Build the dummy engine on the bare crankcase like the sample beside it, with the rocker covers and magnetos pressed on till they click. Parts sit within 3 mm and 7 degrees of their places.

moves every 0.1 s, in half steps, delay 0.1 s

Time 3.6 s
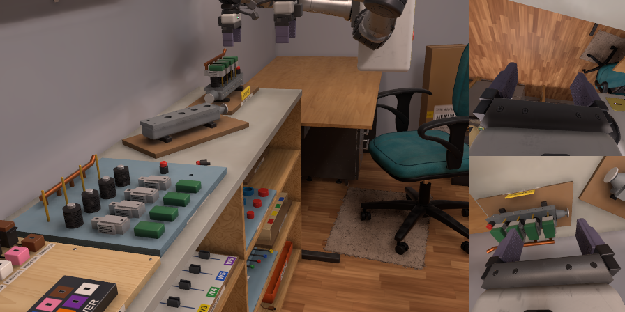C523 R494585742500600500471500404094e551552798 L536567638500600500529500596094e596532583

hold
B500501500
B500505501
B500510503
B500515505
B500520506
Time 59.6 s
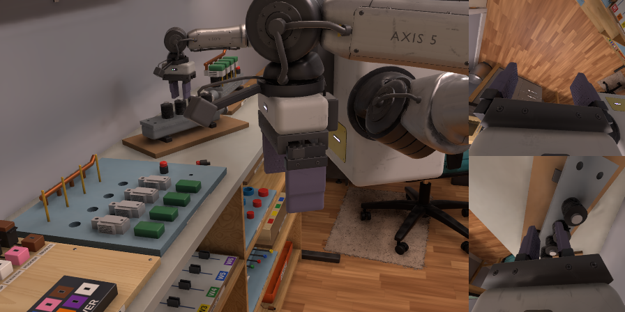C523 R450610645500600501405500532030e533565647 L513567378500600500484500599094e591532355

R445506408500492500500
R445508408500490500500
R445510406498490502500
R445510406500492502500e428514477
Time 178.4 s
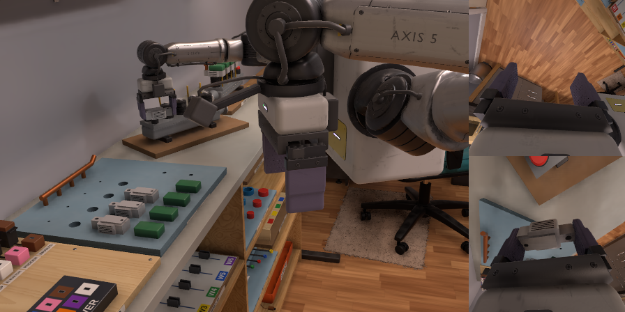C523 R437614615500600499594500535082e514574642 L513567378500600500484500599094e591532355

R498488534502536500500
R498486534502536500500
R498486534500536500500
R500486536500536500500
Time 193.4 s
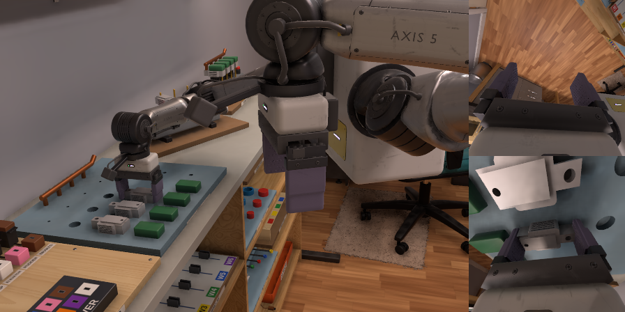C523 R435643532500600500404500529082e475602603 L513567378500600500484500599094e591532355

R500482500500506500490
R500480504500514500500
R500478512500520500500
R501480524500528500500
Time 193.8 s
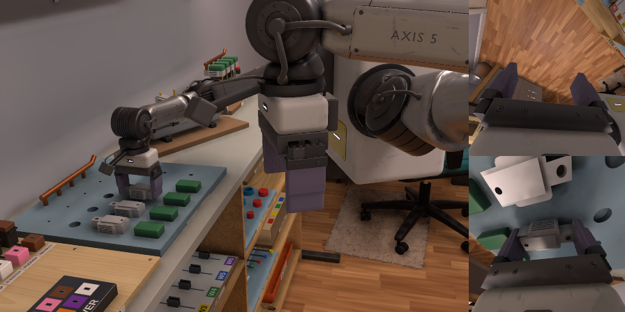C523 R435639532500600500407500537082e474601604 L513567378500600500484500599094e591532355

R503482537500532500500
R505486543500536500500
R504484545500538500500e520482535
R504484545500538500500
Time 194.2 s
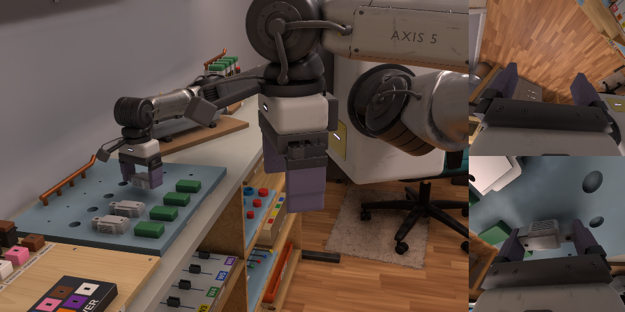C523 R436636541500600500419500559082e478599609 L513567378500600500484500599094e591532355

R504484545500536500500
R504486545500536500500
R504484545500538500500
R504484545500538500500
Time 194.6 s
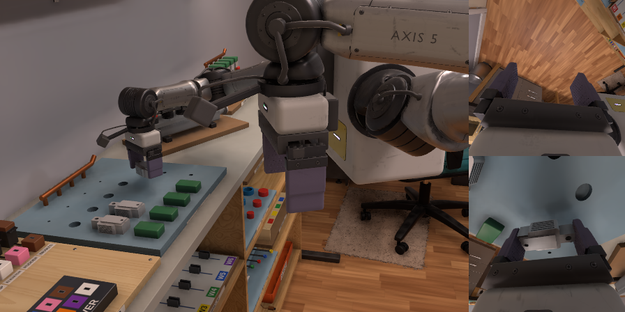C523 R437632551500600500439500580082e483596617 L513567378500600500484500599094e591532355

R502484545500538500500
R502486545500538500500
R504484545500536500500
R504484545500536498500
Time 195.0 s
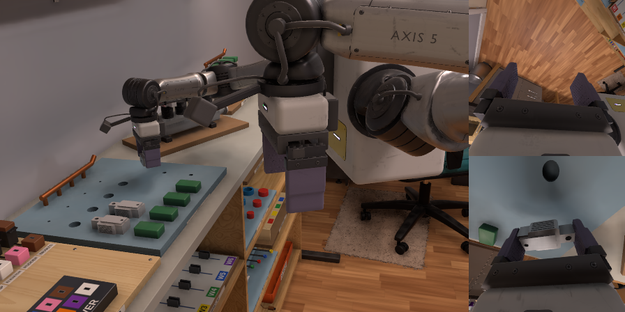C523 R438629560499600500465500594082e488592623 L513567378500600500484500599094e591532355

R504484545502538498500
R504484545502538500500
R504484545500538500500
R504484545500538500500
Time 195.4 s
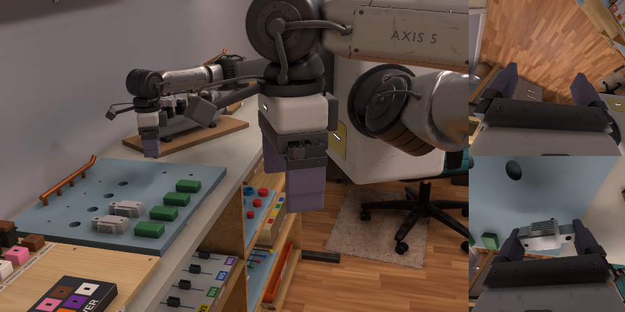C523 R439625570500600500493500600082e494589629 L513567378500600500484500599094e591532355

R502484545500536500500
R504484545500536500500
R504484545500538500500
R504484547500538500500
